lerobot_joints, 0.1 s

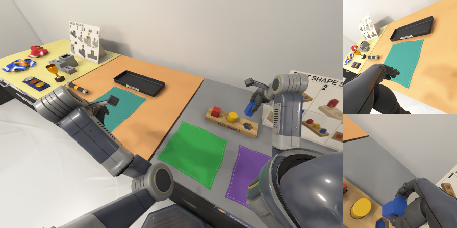R joints 73 47 -36 98 24 -97 15, 431 -539 142, 1 0 -100, 76 -65 1, 36, tips 15 19 124, 24 70 125, 6 70 125, -10 43 56, -22 42 51. L joints -53 60 55 110 -44 -98 -29, 499 138 176, 0 0 -100, -100 0 0, 96, tips 15 12 123, 21 -106 124, 4 -106 125, -13 -107 122, -28 -104 102. Torso joints 528. Base. Camera 109 -25 588, 64 -19 -74, -29 -96 0
{"right_j1.pos": 73.1, "right_j2.pos": 47.4, "right_j3.pos": -36.3, "right_j4.pos": 98.0, "right_j5.pos": 24.0, "right_j6.pos": -96.8, "right_j7.pos": 15.5, "right_grip.pos": 37, "right_thumb_x.pos": 14.9, "right_thumb_y.pos": 18.8, "right_thumb_z.pos": 124.5, "right_index_x.pos": 23.8, "right_index_y.pos": 69.7, "right_index_z.pos": 125.2, "right_middle_x.pos": 6.4, "right_middle_y.pos": 69.7, "right_middle_z.pos": 125.2, "right_ring_x.pos": -10.2, "right_ring_y.pos": 43.1, "right_ring_z.pos": 55.5, "right_little_x.pos": -21.8, "right_little_y.pos": 41.7, "right_little_z.pos": 50.6, "left_j1.pos": -53.0, "left_j2.pos": 59.7, "left_j3.pos": 55.2, "left_j4.pos": 110.2, "left_j5.pos": -44.3, "left_j6.pos": -98.5, "left_j7.pos": -29.4, "left_grip.pos": 100, "left_thumb_x.pos": 15.1, "left_thumb_y.pos": 12.0, "left_thumb_z.pos": 123.1, "left_index_x.pos": 21.1, "left_index_y.pos": -105.7, "left_index_z.pos": 124.2, "left_middle_x.pos": 4.0, "left_middle_y.pos": -106.2, "left_middle_z.pos": 125.3, "left_ring_x.pos": -12.5, "left_ring_y.pos": -106.9, "left_ring_z.pos": 121.5, "left_little_x.pos": -28.1, "left_little_y.pos": -104.4, "left_little_z.pos": 102.2, "t1.pos": 527.9, "forward.pos": 0.0, "left.pos": 0.0, "turn_left.pos": 0.0}

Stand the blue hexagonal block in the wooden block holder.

{"right_j1.pos": 78.1, "right_j2.pos": 39.6, "right_j3.pos": -38.2, "right_j4.pos": 102.5, "right_j5.pos": 19.6, "right_j6.pos": -95.3, "right_j7.pos": 15.0, "right_grip.pos": 22, "right_thumb_x.pos": 18.0, "right_thumb_y.pos": 51.9, "right_thumb_z.pos": 114.3, "right_index_x.pos": 21.7, "right_index_y.pos": 52.3, "right_index_z.pos": 120.3, "right_middle_x.pos": 5.6, "right_middle_y.pos": 53.2, "right_middle_z.pos": 119.2, "right_ring_x.pos": -10.1, "right_ring_y.pos": 42.7, "right_ring_z.pos": 55.6, "right_little_x.pos": -21.4, "right_little_y.pos": 41.6, "right_little_z.pos": 51.1, "left_j1.pos": -53.1, "left_j2.pos": 59.5, "left_j3.pos": 55.4, "left_j4.pos": 110.1, "left_j5.pos": -44.2, "left_j6.pos": -98.3, "left_j7.pos": -29.4, "left_grip.pos": 100, "left_thumb_x.pos": 15.1, "left_thumb_y.pos": 12.0, "left_thumb_z.pos": 123.1, "left_index_x.pos": 21.1, "left_index_y.pos": -105.7, "left_index_z.pos": 124.2, "left_middle_x.pos": 4.0, "left_middle_y.pos": -106.2, "left_middle_z.pos": 125.3, "left_ring_x.pos": -12.5, "left_ring_y.pos": -106.9, "left_ring_z.pos": 121.5, "left_little_x.pos": -28.1, "left_little_y.pos": -104.4, "left_little_z.pos": 102.2, "t1.pos": 529.0, "forward.pos": -0.1, "left.pos": 0.2, "turn_left.pos": 0.0}
